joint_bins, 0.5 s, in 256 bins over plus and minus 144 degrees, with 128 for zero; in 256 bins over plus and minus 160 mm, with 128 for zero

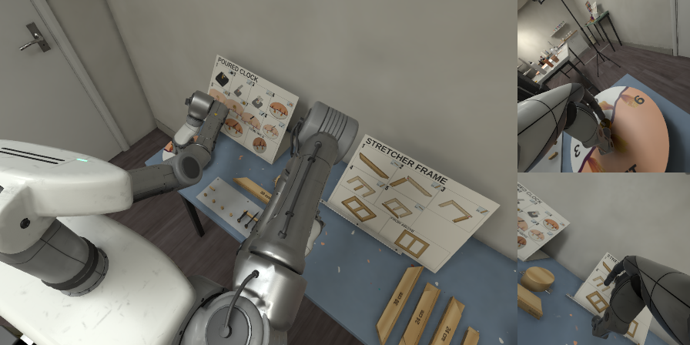R joints 101 17 -146 144 -159 114 -2, 457 -231 192, 52 -9 -85, 84 -11 53, 41, tips 12 11 130, 16 90 132, 6 47 80, -11 44 72. L joints 54 -6 54 46 -58 -116 142, 597 353 46, 0 0 -100, 96 -28 0, 8, tips 17 -33 122, 18 -68 123, 7 -47 73, -11 -44 65. Torso joints 872. Base. Camera 65 -276 1004, 50 27 -82, 47 -88 -1

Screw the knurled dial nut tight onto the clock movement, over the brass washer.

128 128 128 128 128 128 128 101 128 128 128 128 128 128 128 128 128 128 128 128 112 129 97 146 138 130 98 0 128 128 128 128 128 128 128 128 128 128 128 128 128 128 128 128
